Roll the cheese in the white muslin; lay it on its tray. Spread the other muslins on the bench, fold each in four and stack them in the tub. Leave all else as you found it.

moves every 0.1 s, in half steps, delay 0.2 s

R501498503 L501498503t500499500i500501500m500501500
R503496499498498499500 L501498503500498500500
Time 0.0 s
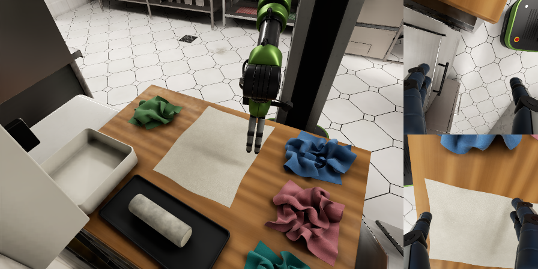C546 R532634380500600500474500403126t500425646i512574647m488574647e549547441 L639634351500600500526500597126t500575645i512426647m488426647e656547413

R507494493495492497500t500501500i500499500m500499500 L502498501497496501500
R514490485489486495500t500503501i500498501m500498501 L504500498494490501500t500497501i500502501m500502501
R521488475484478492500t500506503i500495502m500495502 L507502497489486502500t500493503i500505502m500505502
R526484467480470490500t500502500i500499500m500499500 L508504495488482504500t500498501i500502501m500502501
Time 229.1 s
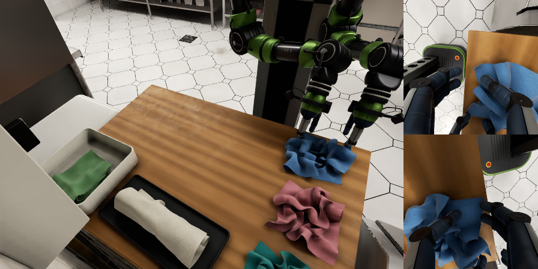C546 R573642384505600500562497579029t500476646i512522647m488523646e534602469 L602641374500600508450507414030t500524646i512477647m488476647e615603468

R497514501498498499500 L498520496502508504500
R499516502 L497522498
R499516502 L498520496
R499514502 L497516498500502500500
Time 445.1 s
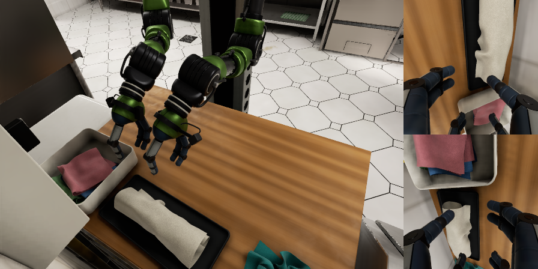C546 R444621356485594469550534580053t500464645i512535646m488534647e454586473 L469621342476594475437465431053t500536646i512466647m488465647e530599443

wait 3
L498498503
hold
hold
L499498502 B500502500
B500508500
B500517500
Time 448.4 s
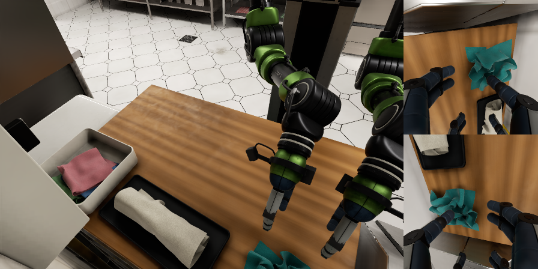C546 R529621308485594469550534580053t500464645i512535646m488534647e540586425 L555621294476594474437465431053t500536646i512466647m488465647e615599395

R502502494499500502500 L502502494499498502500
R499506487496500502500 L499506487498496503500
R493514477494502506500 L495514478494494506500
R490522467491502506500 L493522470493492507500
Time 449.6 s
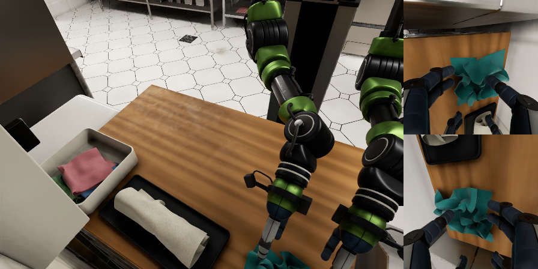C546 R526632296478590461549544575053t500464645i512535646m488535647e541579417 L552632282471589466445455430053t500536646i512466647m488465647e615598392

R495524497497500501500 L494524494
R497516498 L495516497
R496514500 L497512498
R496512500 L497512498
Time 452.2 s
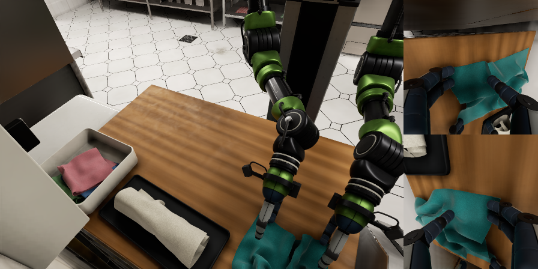C546 R528642312478589460545545577053t500464645i512534646m488534646e540593434 L559642296471589464445454430053t500536646i512466647m488466647e621604407

R487504608503494499500 L538504574504498498500
R490504605503494499500 L536504573i500495500
R492506597504494500500 L534504569504498498500
R493506581 L529504559m500495501
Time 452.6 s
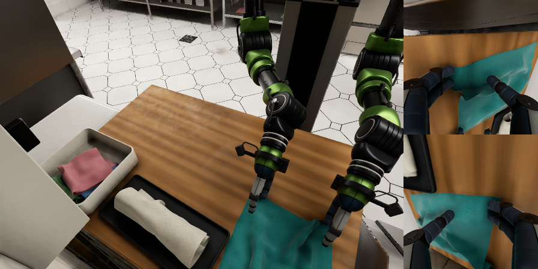C546 R525642328479590461543544579054t500464645i512535646m488535646e538601450 L565642307473590465445456429053t500536646i512466647m488465646e626606417

R495504563503496499500 L523504546
R497504541m500503501
L507504514500498500500i500496501
hold
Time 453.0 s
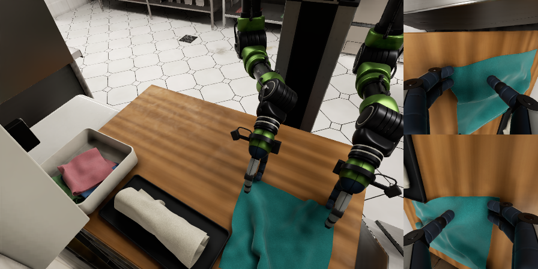C546 R524642341480590462541543581054t500464645i512535647m488535646e537605463 L569642316474590466446457428054t500536646i512464646m488465647e630607426

hold
hold
hold
R504506519503500499500 L509504515501500498500
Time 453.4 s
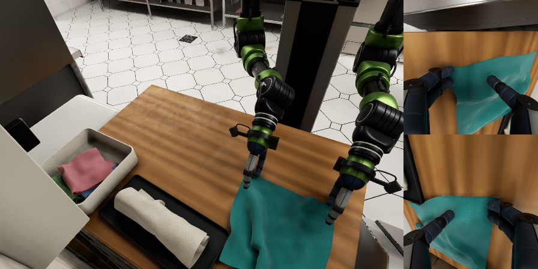C546 R524642343481590462541543581054t500464645i512535647m488535647e537605465 L570642318474590466446457427054t500536646i512465647m488465647e631607427

R510506533t500501500i500502500m500501500 L518506528i500497501m500497501
R519506555506500499500i500501500 L531506548505500496500
R529506573507500497500i500501500m500501500 L543506566508500495500t500499499i500499500m500498500
R538506589509500497500i500501500m500501500 L552506581509500494500t500499500i500499500m500499500
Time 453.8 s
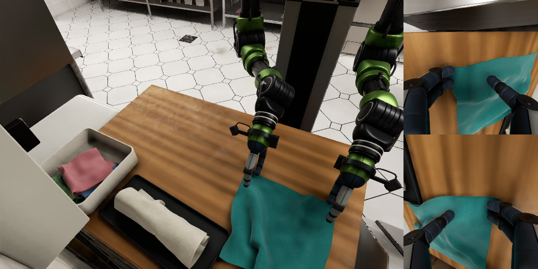C546 R525642346482591463541542581052t500464645i512534646m488534646e537605466 L572642319475591466446458427053t500536646i512466647m488466647e631607429

R546506598510500495500i500501500m500500501 L559508590509502494500t500499500i500499500m500499500
R551506602510500495500t500504499i500498500m500498500 L560506595509502494500t500496500i500503500m500503500
R553506603512500493500t500503500i500499501m500500501 L562506597510500492500t500498500i500501500m500501500
R556506602513500494500t500504500i500498501m500498500 L561506598510500492500t500496499i500502500m500502500
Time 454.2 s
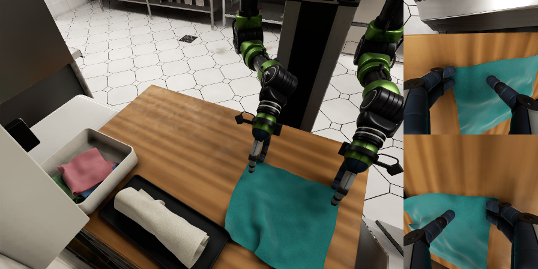C546 R530643359483593467542537583050t500465645i512532646m488531646e536607476 L579643331477593470444463426049t500535646i512468646m488468646e636607438

R556506602513500494500t500501501i500500501m500501501 L559506597510500492500t500499500i500499501m500499501
R554506597512498496500 L555506595510500492500
R550506592510498495500 L552504590509500494500t500499500i500499501m500499501
R543504577i500503501 L544504576508500495500t500499500i500497501m500497501
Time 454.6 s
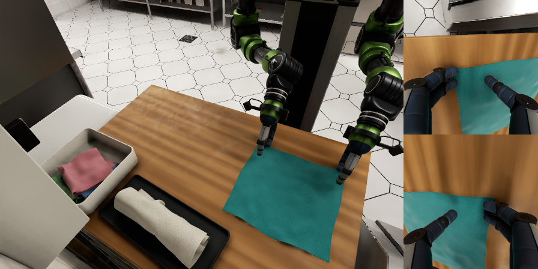C546 R539644374486595472543531585042t500469646i512528646m488528646e535607487 L588644346481595475443468424042t500531645i512472646m488472646e641604452

R533504559507500497500m500504501 L534504558505500496500
R520504539i500504501 L521504537504500498500i500496501m500496501
R510504521i500504501m500505501 Li500496501m500495501
Ri500505501 Li500495501
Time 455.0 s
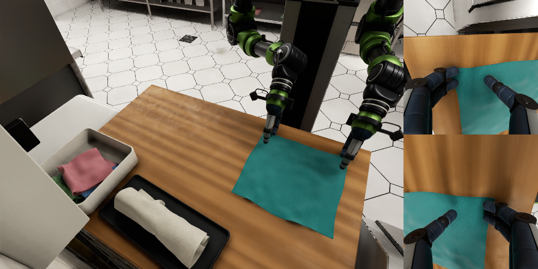C546 R545644386488596476543527586042t500468646i512528646m488528646e532606495 L594644358483596478442473423041t500531645i512473646m488473646e645600463

Lm500494501
Ri500506501m500506501 Li500494501m500494501
Li500494501m500494501
Rm500506501 Li500494501m500493501
R501500503i500506501m500506501 L502500501i500494501
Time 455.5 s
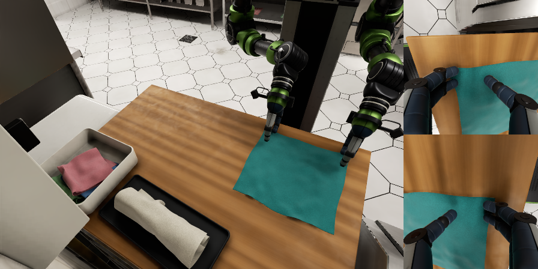C546 R546644387488597477543526586043t500468646i512529646m488529646e531606496 L595644359484596479442474423042t500531645i512472646m488472646e645599465

R501494503m500506501 L502494501i500494501
R501490503m500506501 L502490501i500494501
R501486503t500502499i500502500m500502500 L500486500500500500500i500498501m500498501
R499482497502500497500t500505499i500495499m500495499 L498480496504502498500t500496499i500505499m500504499
R495476492505500496500t500502500i500496500m500496500 L494476491506504494500t500499500i500504499m500504499
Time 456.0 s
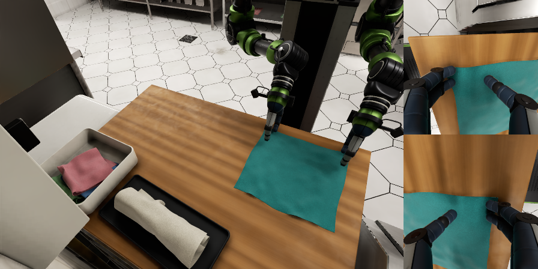C546 R546643387488597477543526586048t500468646i512533647m488533647e531606496 L595643359484597479442474423047t500531645i512466647m488467647e645599465

R488470478513500491500t500503500i500497500m500497500 L487470480511506490500t500497500i500503499m500503499
R478468467518500490500t500509498i500494499m500494499 L480470468515508488500t500492498i500506499m500506499
R467472455522504488500t500499500i500498500m500498500 L469472456520508484500t500499500i500501500m500501500
R457478449524506489500 L460478451519506481500t500503501i500501501m500501501
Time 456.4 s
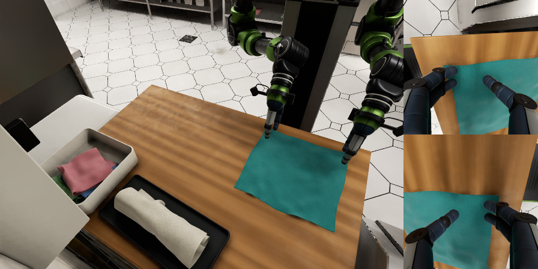C546 R545640386491598481544522587040t500472645i512529647m488529647e532606493 L594640358487598483439478423040t500528645i512471646m488470646e644601461

R453486444524508489500 L454486446518504479500i500499501
R454494442521508490500i500501500 L455492445517502480500
R457502444518506490500 L458502447516500486500
R464512448515502491500 L464510448514498490500
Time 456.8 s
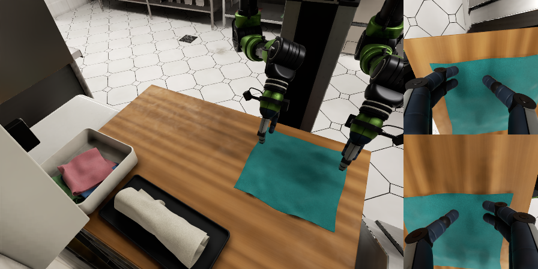C546 R539636378496600493547508588039t500471645i512527647m488528647e536607480 L589637350496600494436492424039t500528645i512472647m488472647e639606445

R472516458512500493500 L474516459512498493500
R481516471508500495500 L480514468508498495500
R489510484 L489510484504498498500
hold
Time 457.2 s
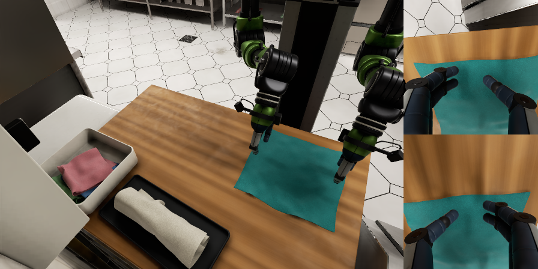C546 R533638369501600502549498587040t500471645i512528647m488528647e537606468 L583638342502600502436502423040t500529646i512472647m488472647e632607430

hold
R499500502
hold
hold
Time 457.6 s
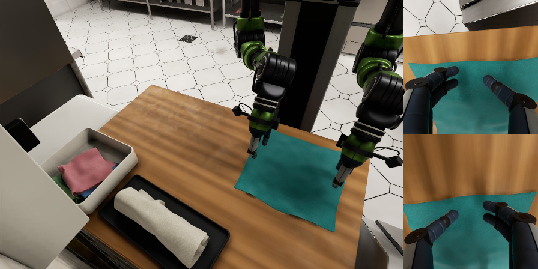C546 R533639368502600503549496587040t500471645i512528647m488528647e536605465 L582639340502600503436503423040t500529646i512472647m488472647e630607427

hold
hold
R500500500
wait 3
R502514508 L503512507500498500500
R505524515 L504524512500496500500
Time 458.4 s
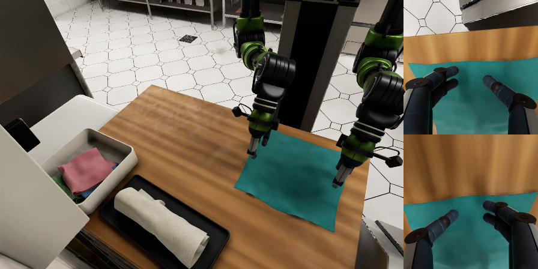C546 R532640368502600503549496587040t500471645i512528647m488528647e536605465 L582639340502600503436503423040t500529646i512472647m488472647e630607427

R505528515 L504528512
R505520510 L502520508
R501514506 L501514503
R501512503 L501514503
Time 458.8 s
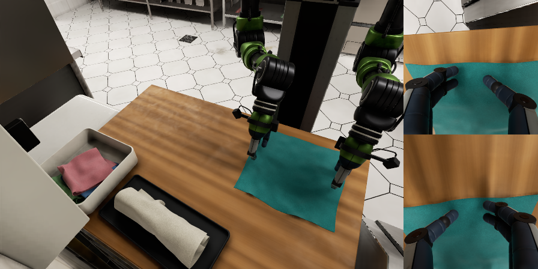C546 R533643369502600503549496587040t500471645i512528647m488528647e536605467 L583643342502600503438504422040t500529646i512472647m488472647e631607428

R499514502 L501514503
R501514503 L501514503
R501512503 L501512503
R501512503 L501510503
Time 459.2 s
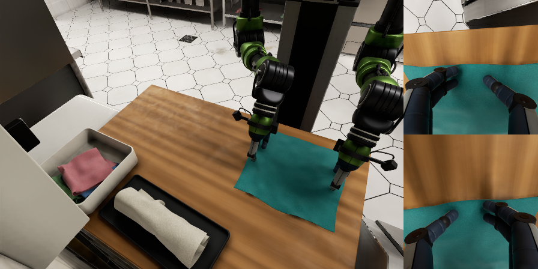C546 R533645369502600503549496587040t500471645i512528647m488528647e536606467 L583645342502600503438504422040t500529646i512472647m488472647e631607429

hold
hold
Li500501500m500501500
Rt500503500i500496499m500496499 Lt500496499i500504499m500504499
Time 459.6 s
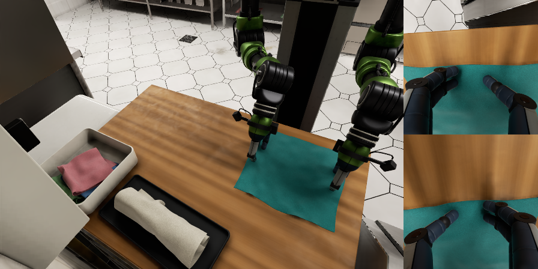C546 R533646369501600502549498587039t500471645i512528647m488528647e536606468 L583646342502600502438503422040t500529645i512472647m488472647e632607429

Rt500508498i500493498m500493498 Lt500493499i500506499m500506499
Rt500511498i500490498m500490498 Lt500491498i500507498m500507498
Rt500512497i500491498m500491498 Lt500490498i500507499m500507499
Rt500510498i500492499m500492499 Lt500490497i500508498m500508498
Rt500505499m500494499 Lt500492498i500507499m500507499
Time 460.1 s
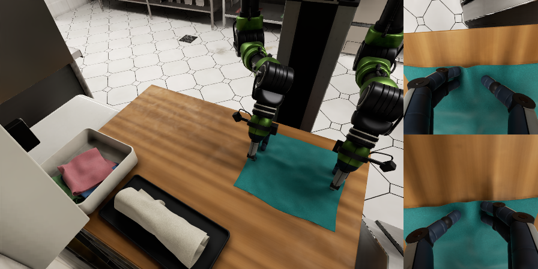C546 R533646369501600502549498587027t500478643i512522645m488522645e536606468 L583646341502600502438503422030t500524644i512477646m488477646e632607429

Rt500501501m500497500 Lt500496500
Rt500498502i500500501m500500501 Lt500500501i500501501m500502501
Rt500497503i500501502 Lt500502502m500500501
R501504503t500495503i500502502m500502502 Lt500503502
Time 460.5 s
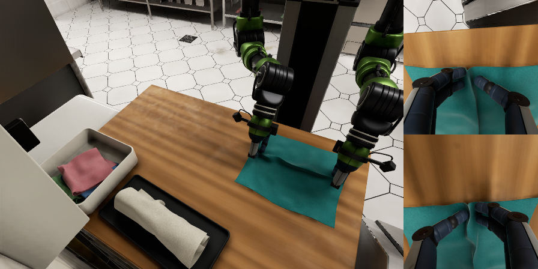C546 R533646369502600503549497587011t500487641i512514644m488514644e536606468 L583646342502600503438503422012t500514642i512485644m488484644e632607429

Rt500493503i500504502m500504502 Lt500502501
Rt500492503i500505502m500505502 Lm500500501
Rt500491504i500506502m500505502 Lt500502501i500499501
Rt500491504m500505502 Lm500499501
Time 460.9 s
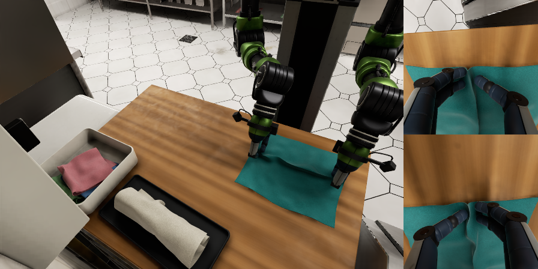C546 R533646369502600503549497587013t500486643i512515645m488516645e536606468 L583646342502600503438503422013t500515643i512485645m488485645e632607429

Rt500491504i500505502 Lt500503501
Rt500491503m500503501 Li500498501
Rt500491503 Lt500503501m500498501
Rt500491503
Rt500491503m500501500 Lt500503502
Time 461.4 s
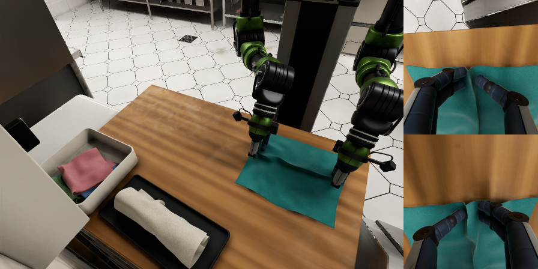C546 R533645369501600502549497587022t500482645i512520647m488521647e536606468 L583646342502600502438503422014t500516643i512485645m488485645e632607429

Rt500496501i500499500m500499499 Lt500502501
Rt500502500i500496499m500495499 Lt500498500i500501500m500502500
Rt500506498i500493498m500493498 Lt500494498i500505499m500505499
Rt500509496i500491497m500491497 Lt500493498i500506499m500506499
Rt500510496i500492497m500492497 Lt500492497i500507498m500507498
Rt500511496i500491497m500491497 Lt500491497i500508498m500508498
Lt500494498i500506499
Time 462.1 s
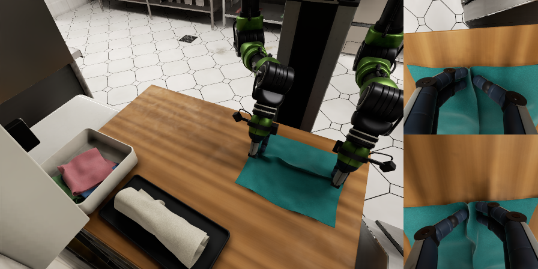C546 R533646369501600502549497587010t500487643i512514645m488514645e536606468 L583646342502600503438503422006t500511642i512488644m488488644e632607429

Rt500512495i500490497m500490497 Lt500491496i500508497m500508497
Rm500491497 Lt500491497i500508498m500507498
Rt500515492i500487495m500487495 Lt500486493i500512495m500511495
R501502503 Lt500486493i500512495
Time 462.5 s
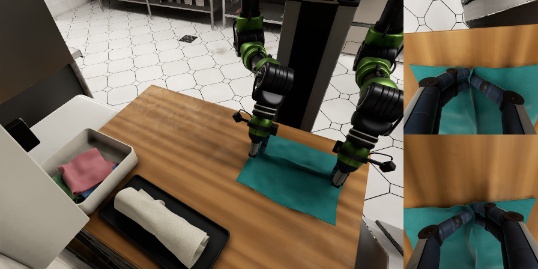C546 R533646369502600503549497587000t500494641i512509643m488509643e536606468 L583646342502600503438503422000t500508642i512491644m488493644e632607429

Rt500516491i500487494m500487494 Lt500483491i500514494m500514494
Rm500486494
Ri500487494 Lt500483491i500513494
Li500514494m500514494
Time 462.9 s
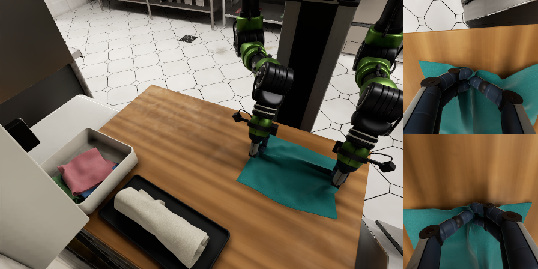C546 R533646369502600503549497587000t500495641i512508643m488508644e536606468 L583646342502600503438503422000t500506641i512494643m488493643e632607429

hold
Lt500483490m500515493
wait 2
R501492503 L500490500
R501480503499500502500 L499478502499502502500
R501460503496502502500 L497458501496504502500
R500442504495504504500 L495442504495506504500t500482490
R497428505493504503500 L492428505494508506500
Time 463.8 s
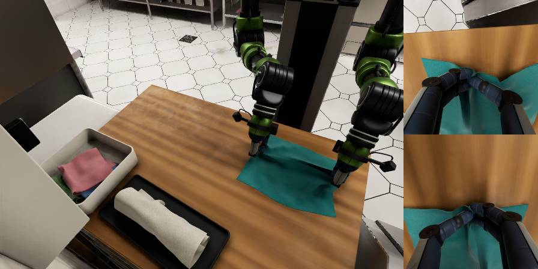C546 R533646369502600503549497587000t500495641i512507643m488507644e536606468 L583646342502600503438503422000t500506642i512495644m488494644e632607429

R496420507492506505500 L486420503494510506500
R492418509491508503500 L482418498495512504500
R488418511492510502500 L474418495495516504500
R483420515492512502500 L469420492496518502500
